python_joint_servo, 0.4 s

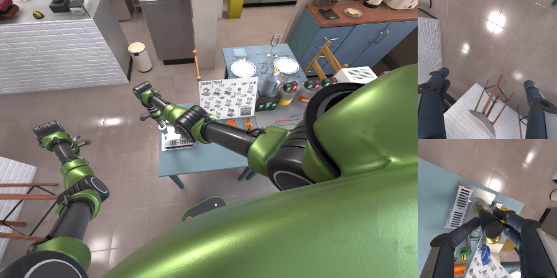R joints -21 50 33 5 -105 13, 685 6 1042, 28 4 -96, 95 14 29, 21, tips 0 -19 144, 12 18 146, -12 18 146. L joints 18 36 57 -13 -103 -16, 688 443 1044, 45 16 -88, -89 4 -45, 126, tips 0 75 145, 12 -74 147, -12 -74 147. Torso joints 831. Base. Head -27 63. Camera 93 -26 1816, 40 -20 -89, -45 -89 0
right.servo_j([-0.359, 0.867, 0.579, 0.086, -1.841, 0.222])
right.gripper.move(0.021)
right.move_thumb(0.000, -0.019, 0.144)
right.move_index(0.012, 0.018, 0.146)
right.move_middle(-0.012, 0.018, 0.146)
left.servo_j([0.310, 0.629, 1.001, -0.220, -1.800, -0.284])
left.gripper.move(0.126)
left.move_thumb(0.000, 0.075, 0.145)
left.move_index(0.012, -0.074, 0.147)
left.move_middle(-0.012, -0.074, 0.147)
torso.move(0.831)
base.move(0.000, 0.000, 0.000)
head.move(-0.464, 1.100)

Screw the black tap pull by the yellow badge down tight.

right.servo_j([-0.351, 0.850, 0.612, 0.398, -1.579, 1.252])
right.gripper.move(0.006)
right.move_thumb(0.000, -0.005, 0.138)
right.move_index(0.012, 0.007, 0.142)
right.move_middle(-0.012, 0.006, 0.142)
left.servo_j([0.310, 0.629, 1.002, -0.220, -1.801, -0.283])
head.move(-0.467, 1.100)
